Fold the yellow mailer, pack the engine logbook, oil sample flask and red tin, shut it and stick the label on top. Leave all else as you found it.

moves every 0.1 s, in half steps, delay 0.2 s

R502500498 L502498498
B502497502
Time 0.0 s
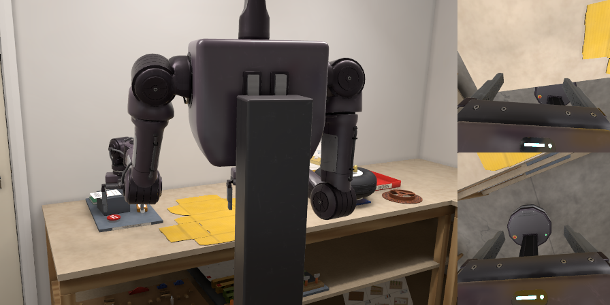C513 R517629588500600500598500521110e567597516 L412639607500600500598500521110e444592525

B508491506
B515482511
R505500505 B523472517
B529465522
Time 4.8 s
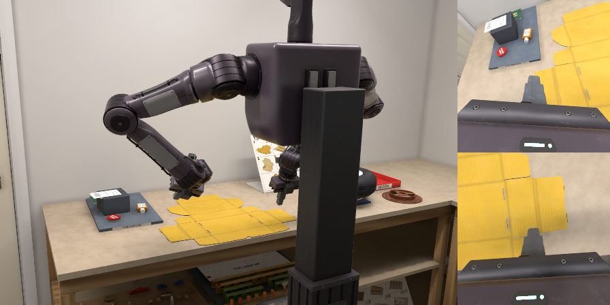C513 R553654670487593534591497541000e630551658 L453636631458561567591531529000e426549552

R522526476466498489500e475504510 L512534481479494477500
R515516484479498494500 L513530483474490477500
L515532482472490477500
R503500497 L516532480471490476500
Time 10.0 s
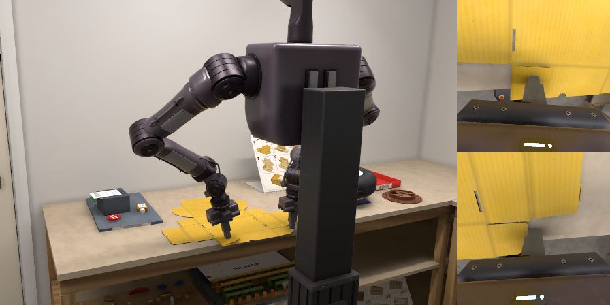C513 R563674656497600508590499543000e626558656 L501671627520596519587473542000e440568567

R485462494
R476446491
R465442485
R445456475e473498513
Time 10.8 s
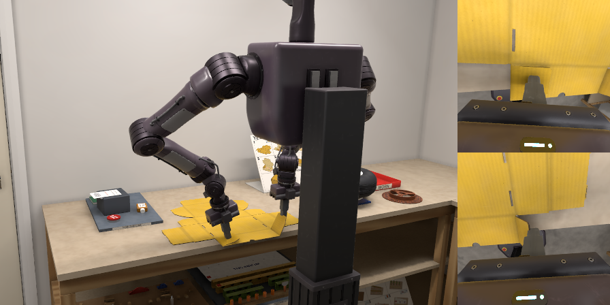C513 R551660651496600508591500542000e621556659 L501671627521596520587472541000e440568566

R448546474491500524500
R472548483488500525500
R488542491488500525500
R498524499494500517500
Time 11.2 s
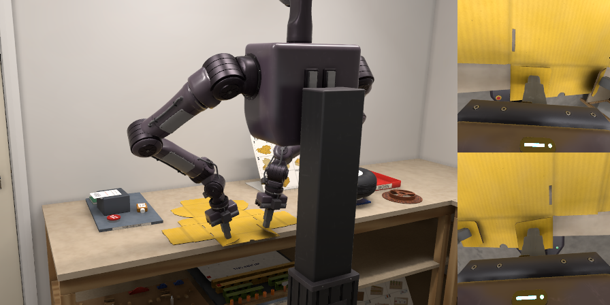C513 R536669643481598500589517542000e614563657 L501671627522595520586471541000e440568566

hold
hold
R506474507502500494500 L491474501498500506500
R511436517503500493500e511468517 L483436506496502509500
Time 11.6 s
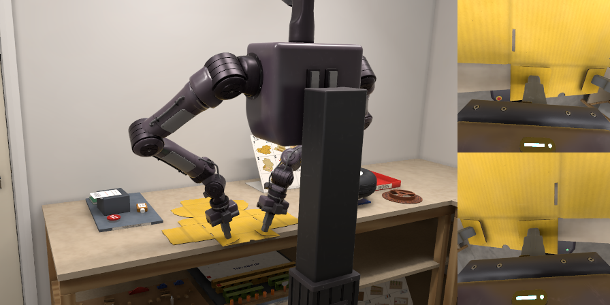C513 R535671643471596496587528541000e618564655 L501671627522596520587472541000e440568566

R512418535505500493500e513456522 L469416518497502507500
R516428549505500491500e507458520 L455426523496500509500
R519456567505502491500 L436456533496500509500
R519482586504502491500 L423484544496500509500
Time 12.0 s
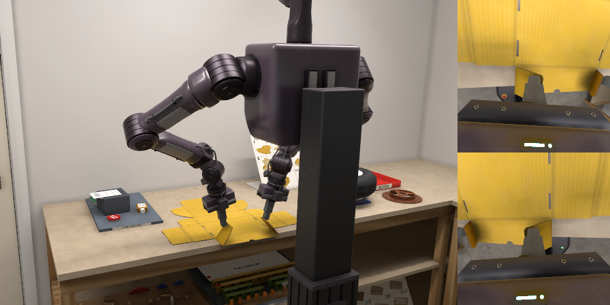C513 R537659649476597498588522542000e621558658 L496659630517597518588477541000e436564567

R518500593504500491500 L419498549495500509500e499480532
R515504596504500491500 L419504550495500507500e504482536
R518512594504500491500 L419512550497500507500
R515516589505500493500 L424516548496502509500
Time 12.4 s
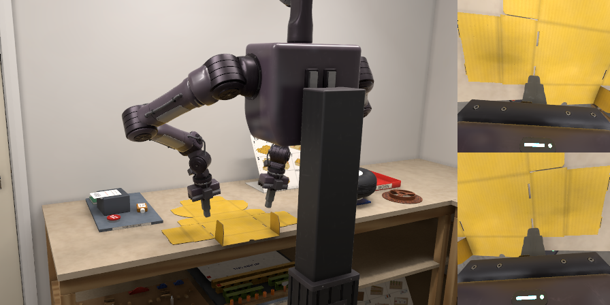C513 R541656668483599501590515542000e620553661 L479655640510598514590484542000e435558571

R513526584505500493500 L428526548496502509500
R509534585505502491500e441506510 L432534549496500509500
R507542582505502491500 L434542550496500509500
R505546577505500491500 L439548547498500510500
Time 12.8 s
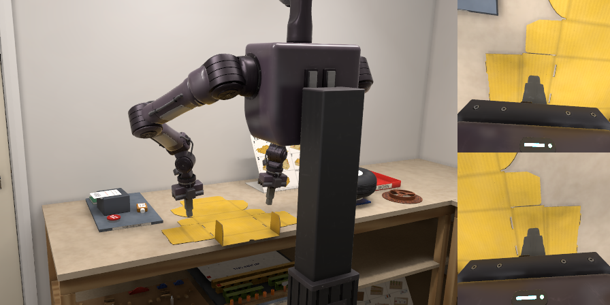C513 R544661688489599504591509542000e613553663 L462661651504599511591491541000e438557579

R504552553505500491500 L457552533498500510500
R500548528505500493500 L480548518497500507500
R496528505504500495500 L503528508498500506500
R491506495 L519504505
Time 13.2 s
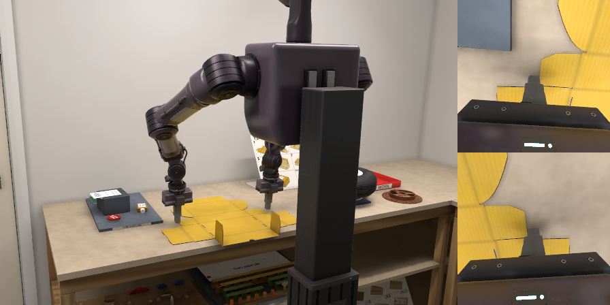C513 R544672703495600507591501541000e598557663 L451672661498600508591498541000e448560591

L521482506
L514462503
L522446509e480474503
L534444511
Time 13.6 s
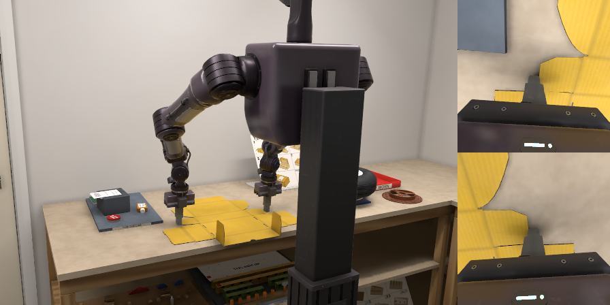C513 R543674703497600508591499541000e593559662 L452671662496600507591501541000e453562594

L552456520
L570474529501500496500
L591496537504502489500
R486502491 L607518541507502481500
